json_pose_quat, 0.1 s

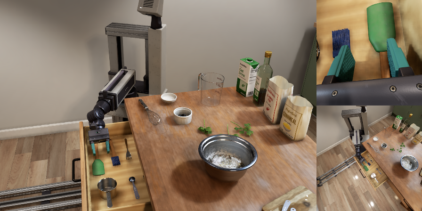R 586 94 45, 69 44 -58, 54 -84 0, 54. Base. Camera 1662 710 1009, -82 -26 -51, -30 96 0
{"arm": {"position": [0.586, 0.094, 0.045], "rotation": [0.128, -0.853, -0.251, -0.440], "gripper": 0.054}, "base": [0.000, 0.000, 0.000]}

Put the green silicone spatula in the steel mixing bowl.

{"arm": {"position": [0.583, 0.086, 0.034], "rotation": [0.112, -0.872, -0.240, -0.410], "gripper": 0.057}}
